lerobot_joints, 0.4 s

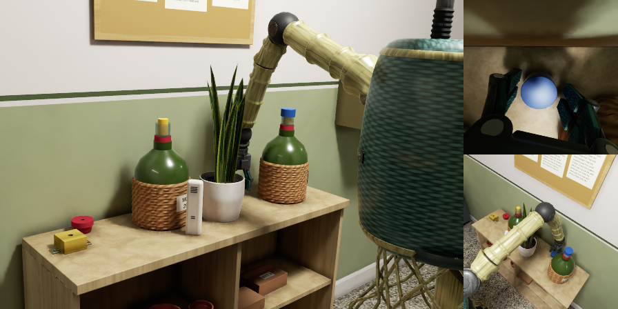R joints 127 46 -30 89 5 -25 4, 499 -813 35, 0 0 -100, -88 -47 0, 74. Torso joints 797. Camera 489 1202 667, 2 -97 -24, -100 -3 5
{"j1.pos": 126.6, "j2.pos": 46.1, "j3.pos": -30.5, "j4.pos": 89.1, "j5.pos": 5.3, "j6.pos": -25.2, "j7.pos": 3.9, "grip.pos": 66, "t1.pos": 797.1}

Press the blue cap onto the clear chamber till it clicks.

{"j1.pos": 125.6, "j2.pos": 46.3, "j3.pos": -29.7, "j4.pos": 89.3, "j5.pos": 5.4, "j6.pos": -24.0, "j7.pos": 4.0, "grip.pos": 66, "t1.pos": 797.1}
